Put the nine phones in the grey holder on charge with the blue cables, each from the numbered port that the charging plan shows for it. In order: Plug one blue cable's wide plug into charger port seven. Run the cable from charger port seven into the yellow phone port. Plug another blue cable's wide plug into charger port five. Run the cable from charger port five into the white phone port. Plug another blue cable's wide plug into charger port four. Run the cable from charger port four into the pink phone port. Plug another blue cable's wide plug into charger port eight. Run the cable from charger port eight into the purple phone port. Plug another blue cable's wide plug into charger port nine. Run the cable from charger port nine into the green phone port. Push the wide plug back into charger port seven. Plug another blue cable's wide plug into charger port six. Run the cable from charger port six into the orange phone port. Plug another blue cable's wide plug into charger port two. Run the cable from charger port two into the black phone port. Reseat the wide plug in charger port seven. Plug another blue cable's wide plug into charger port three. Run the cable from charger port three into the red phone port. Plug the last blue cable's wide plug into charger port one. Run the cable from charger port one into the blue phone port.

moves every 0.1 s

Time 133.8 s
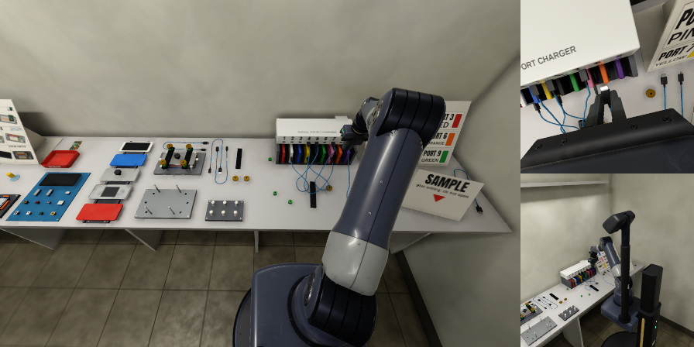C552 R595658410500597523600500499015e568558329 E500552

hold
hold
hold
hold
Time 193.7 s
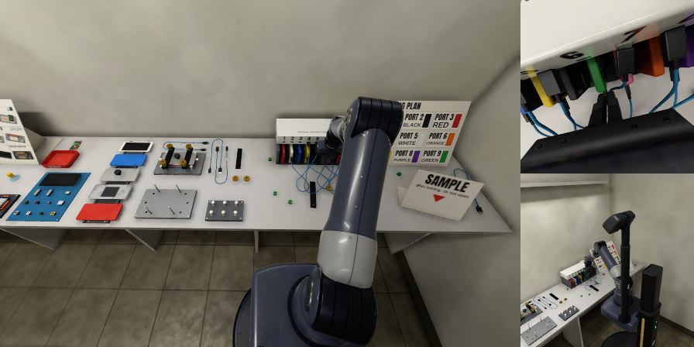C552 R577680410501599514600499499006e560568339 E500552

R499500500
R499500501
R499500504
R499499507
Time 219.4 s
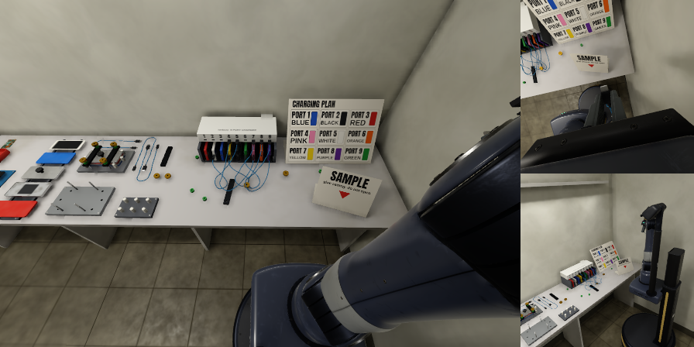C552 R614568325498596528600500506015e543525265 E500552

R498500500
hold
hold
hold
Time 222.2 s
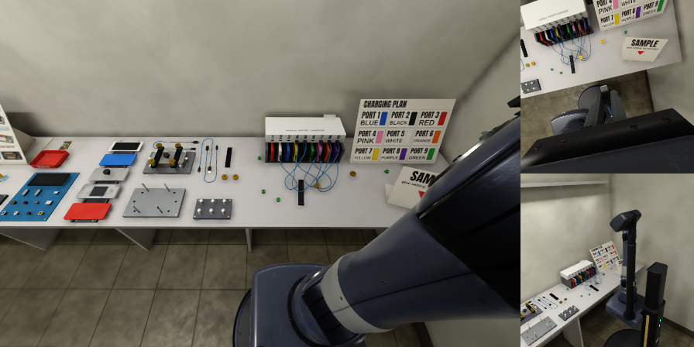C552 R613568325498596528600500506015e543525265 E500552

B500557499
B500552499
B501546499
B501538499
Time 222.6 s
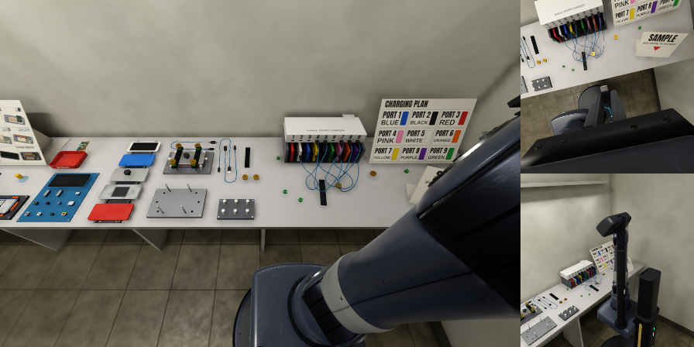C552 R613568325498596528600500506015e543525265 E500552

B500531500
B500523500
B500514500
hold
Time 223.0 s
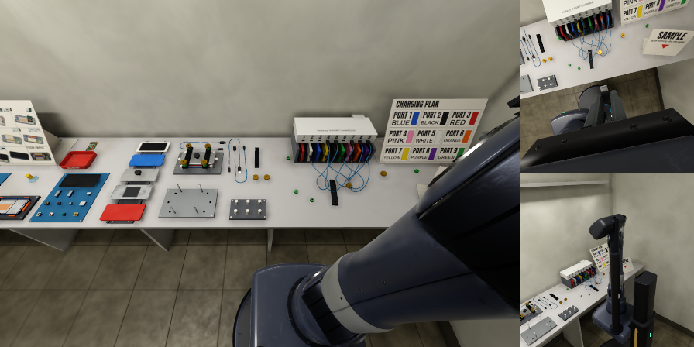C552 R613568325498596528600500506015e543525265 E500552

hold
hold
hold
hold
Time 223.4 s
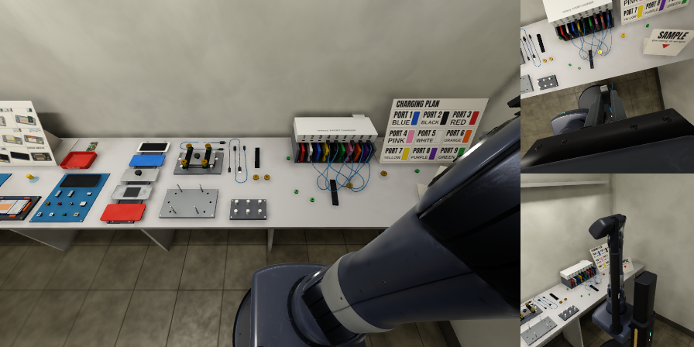C552 R613569325498596528600500506015e543525265 E500552

hold
hold
hold
hold
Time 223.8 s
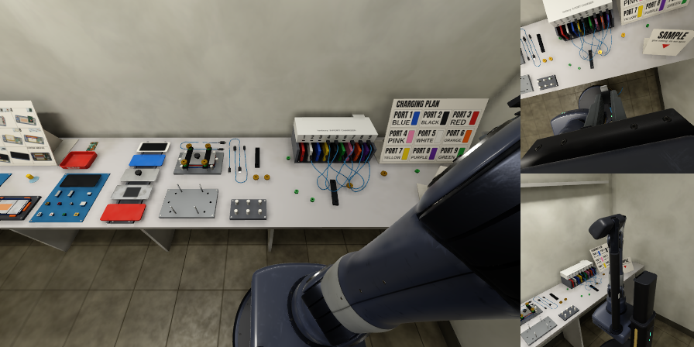C552 R613569325498596528600500506015e543525265 E500552

hold
hold
hold
hold
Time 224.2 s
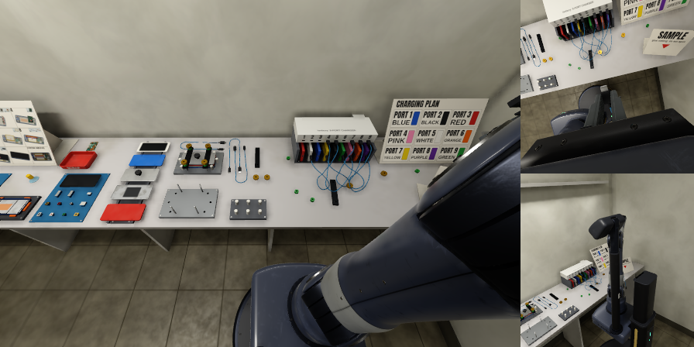C552 R613569325498596528600500506015e543525265 E500552

hold
hold
hold
hold
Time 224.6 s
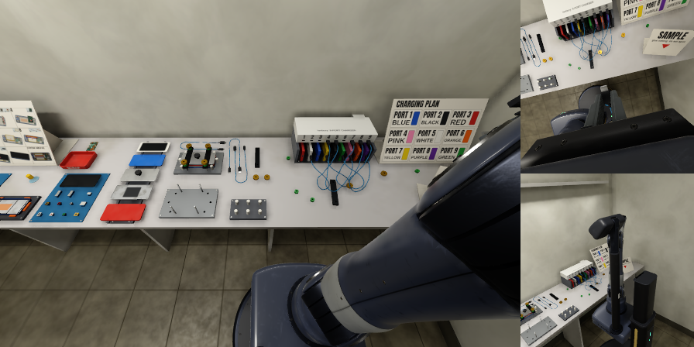C552 R613569325498596528600500506015e543525265 E500552

hold
hold
hold
hold
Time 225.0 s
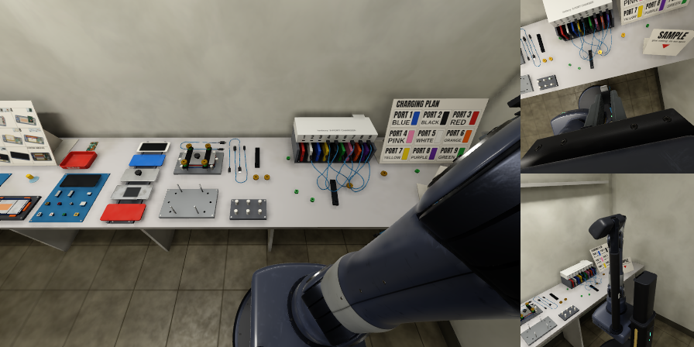C552 R613569325498596528600500506015e543525265 E500552

hold
hold
hold
hold
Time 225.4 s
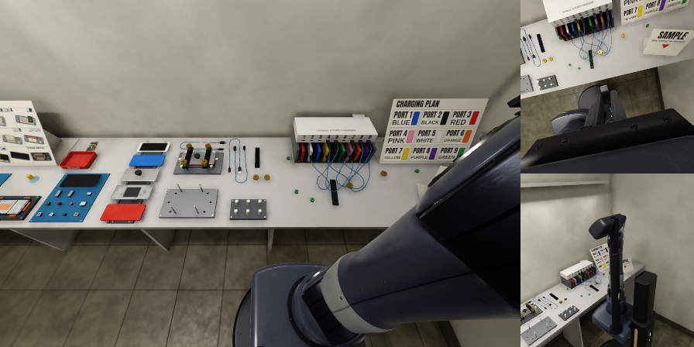C552 R613569325498596528600500506015e543525265 E500552

hold
hold
hold
hold
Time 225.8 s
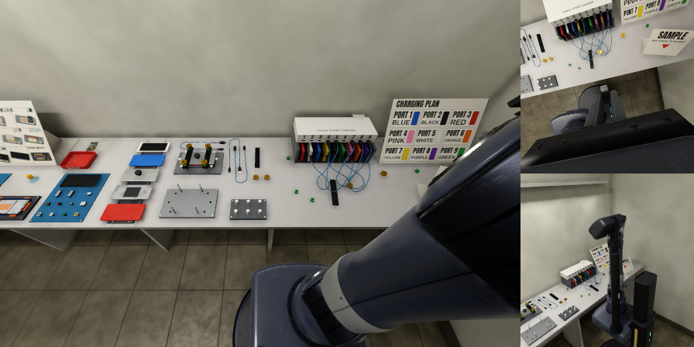C552 R613569325498596528600500506015e543525265 E500552

hold
hold
hold
hold
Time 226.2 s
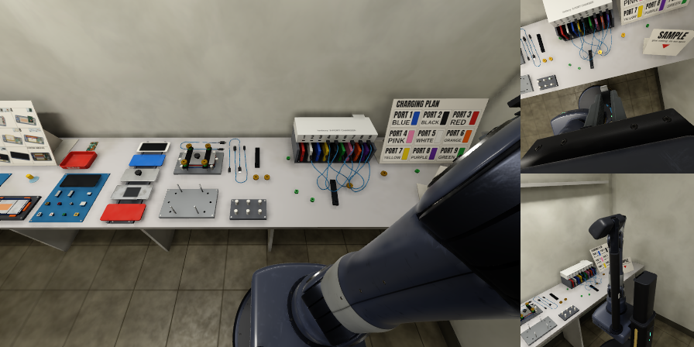C552 R613569325498596528600500506015e543525265 E500552

hold
hold
hold
hold
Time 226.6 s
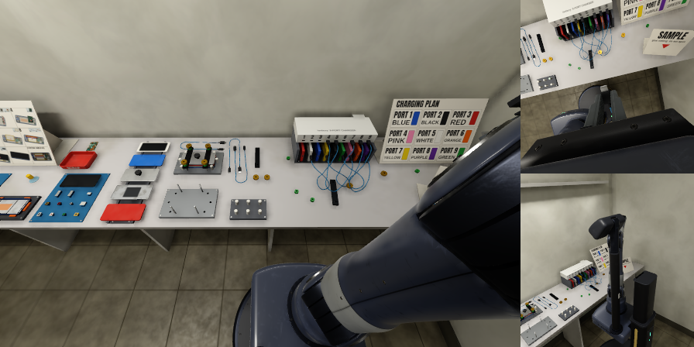C552 R613569325498596528600500506015e543525265 E500552

hold
hold
hold
hold
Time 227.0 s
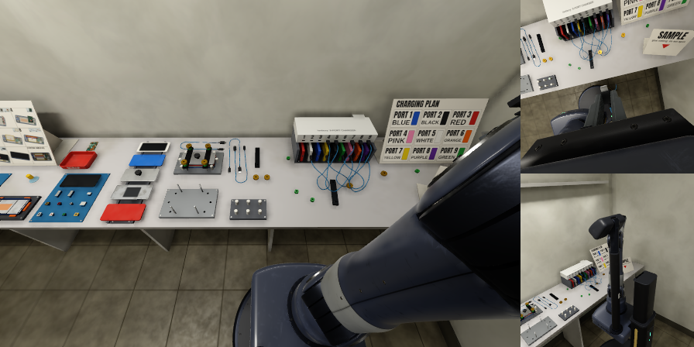C552 R613569325498596528600500506015e543525265 E500552

hold
hold
hold
hold
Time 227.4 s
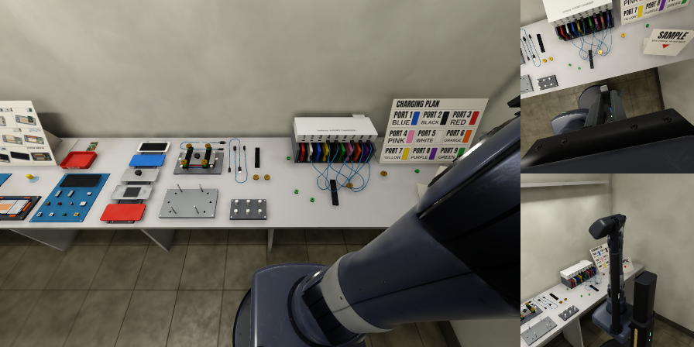C552 R613569325498596528600500506015e543525265 E500552

hold
hold
hold
hold
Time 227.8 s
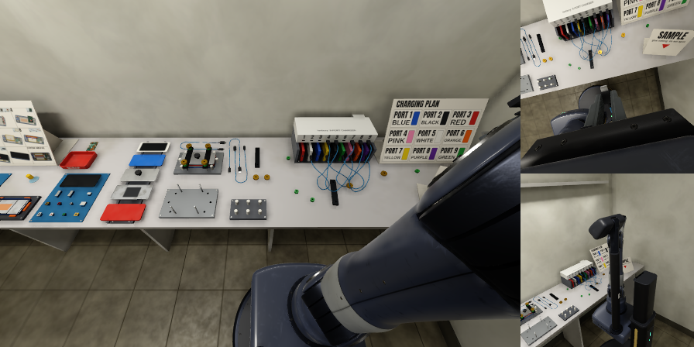C552 R613569325498596528600500506015e543525265 E500552

hold
hold
hold
hold
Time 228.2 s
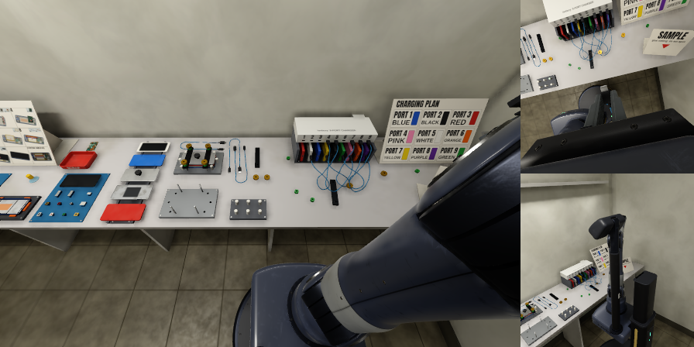C552 R613569325498596528600500506015e543525265 E500552

hold
hold
hold
hold
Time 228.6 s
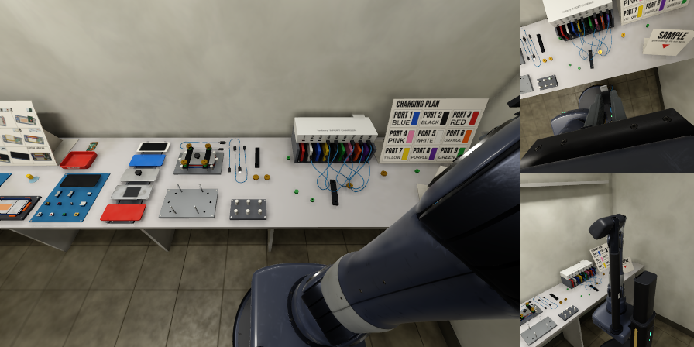C552 R613569325498596528600500506015e543525265 E500552

hold
hold
hold
hold
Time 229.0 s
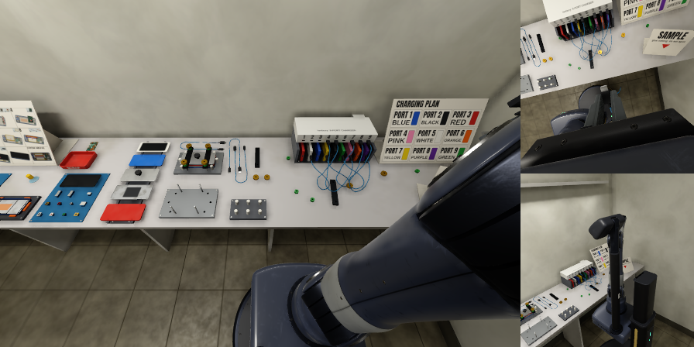C552 R613569325498596528600500506015e543525265 E500552

hold
hold
hold
hold
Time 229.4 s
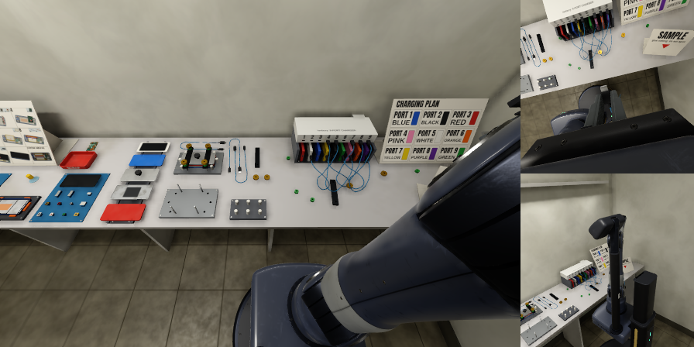C552 R613569325498596528600500506015e543525265 E500552

hold
hold
hold
hold
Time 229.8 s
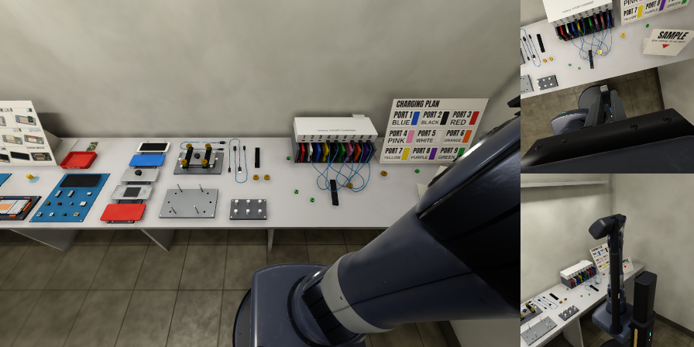C552 R613569325498596528600500506015e543525265 E500552

hold
hold
hold
R500505500
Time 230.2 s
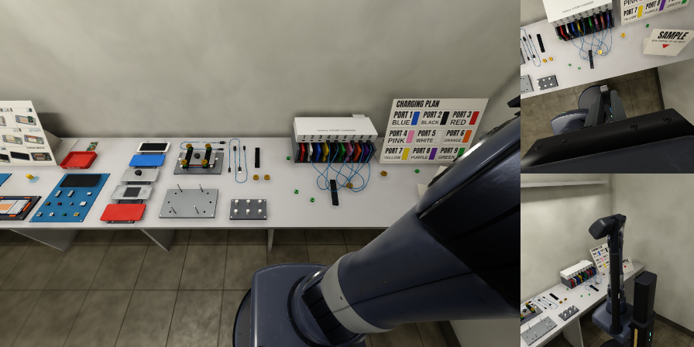C552 R613569325498596528600500506015e543525265 E500552

R500511500
R500518500
R499524501
R499532503
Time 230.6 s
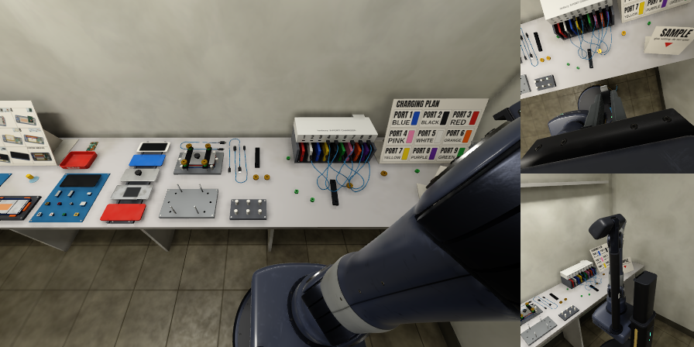C552 R613576326498596528600500506015e542525265 E500552

R499539505499499500500
R499545510
R498547516
R498549522499500499500
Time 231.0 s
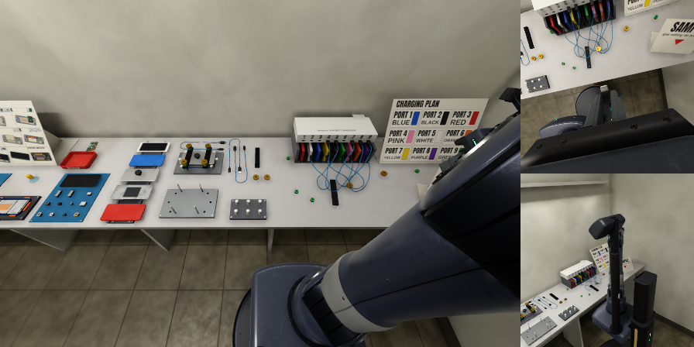C552 R613593329498596527600501507015e545525267 E500552

R497548527
R496544533499499500500
R495541539499499500500
R494538545499500500500
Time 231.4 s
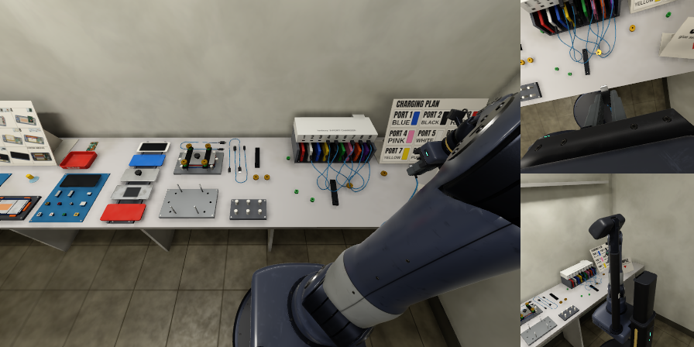C552 R611616344498597525600500508015e554527276 E500552

R493535549
R492533550499500500500
R492532552499500499500
R494529552499501499500
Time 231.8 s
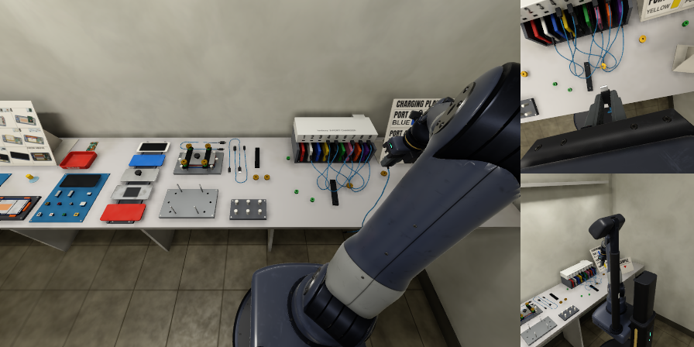C552 R607631366498597522600500508015e563533294 E500552

R495528551499501500500
R497527551498501500500
R499526551498501500500
R502525548498502500500
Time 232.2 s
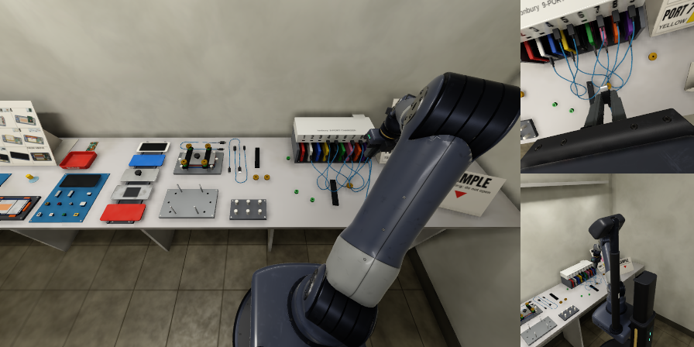C552 R606644388499598519600500506015e569545313 E500552

R504524546497503500500
R506520539497502499500
R506516532498502499500
R506513526498502500500
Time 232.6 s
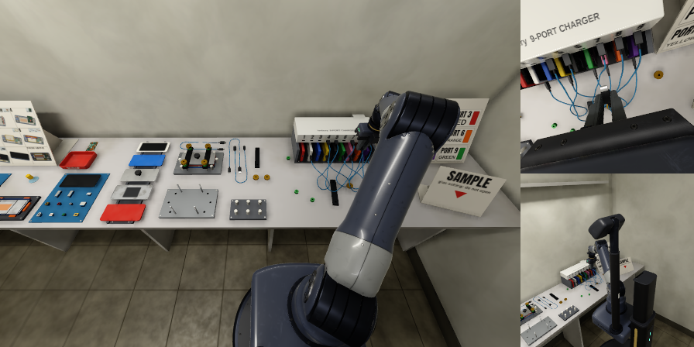C552 R607653404500599514600500503015e573561328 E500552

R505511520498502500500
R504508514
R503504509500501500500
R502501504
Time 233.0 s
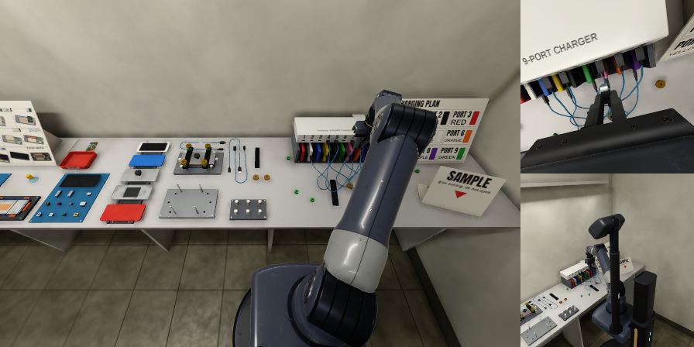C552 R609658413500599511600500501015e575570334 E500552

hold
hold
hold
hold
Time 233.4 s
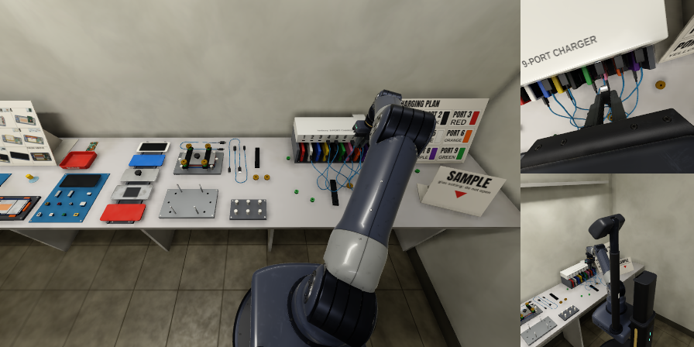C552 R610658413500599511600500500015e575570334 E500552

hold
R499498498
hold
hold
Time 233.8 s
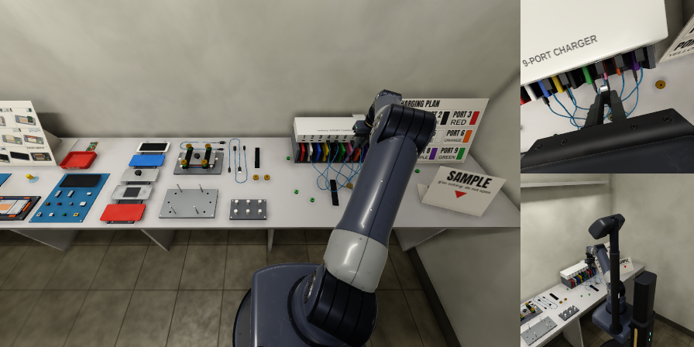C552 R609657413500599511600500500015e575570334 E500552

hold
hold
hold
hold
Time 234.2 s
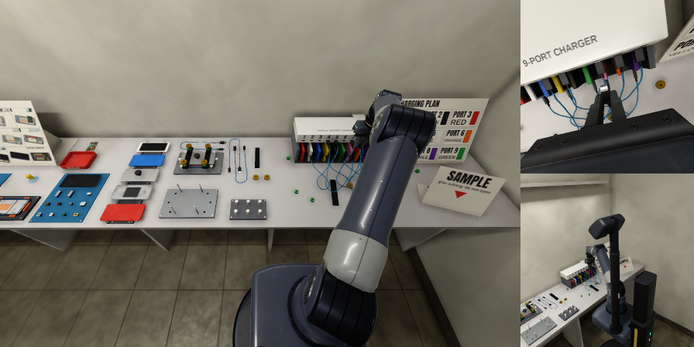C552 R609658413500599511600500500015e575570334 E500552

hold
hold
hold
hold
